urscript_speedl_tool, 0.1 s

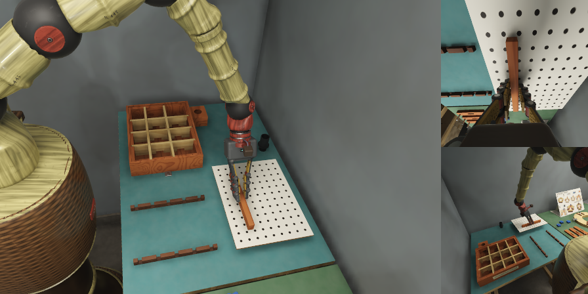R 126 788 639, 10 90 -43, 97 1 24, 17. Base. Camera 1743, 5 68 73, 100 -8 0

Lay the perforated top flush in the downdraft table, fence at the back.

speedl(in_tool([0.071, -0.050, -0.132, 0.38, -0.05, 0.77]), a=5)
rq_move(255)
set_base([0.000, 0.000, 0.00])
